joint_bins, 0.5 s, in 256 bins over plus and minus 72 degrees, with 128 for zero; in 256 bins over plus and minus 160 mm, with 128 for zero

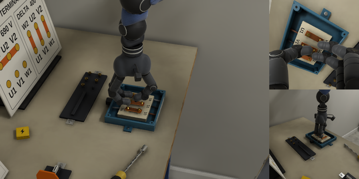R joints 111 36 -118 117 -69 8 119, 674 -165 844, 0 0 -100, 65 76 -1, 4, tips 0 -16 160, 15 17 161, -15 5 156. Torso joints 591. Base. Camera -25 680 1718, 50 -62 -60, -77 -64 2

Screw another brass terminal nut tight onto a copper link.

134 120 116 111 137 137 37 22 128 128 128 128 125 128 128 131 130 128 128 128 128
